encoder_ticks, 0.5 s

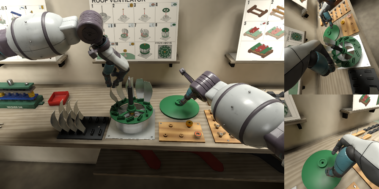R joints 120 46 -88 93 -127 52 -85, 940 -152 69, 22 49 -84, 91 -41 0, 38, tips 21 18 153, 21 98 154, 8 54 93. L joints 137 44 -88 105 84 -81 10, 753 139 190, -1 37 -93, -68 68 28, 0, tips 21 -48 153, 25 -64 155, 9 -55 79. Torso joints 309. Base. Camera 196 -264 574, 75 36 -55, 41 -91 -3
3414,2568,1043,3107,602,2641,1082,38,21,18,153,21,98,154,8,54,93,3605,2547,1048,3239,2998,1131,2166,0,21,-48,153,25,-64,155,9,-55,79,309,0,0,2048

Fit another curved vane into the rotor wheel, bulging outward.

3416,2569,1044,3108,603,2642,1082,38,22,19,153,21,98,154,8,55,92,3608,2513,1038,3154,3078,1104,2109,0,22,-57,150,26,-55,152,9,-55,79,307,0,0,2048
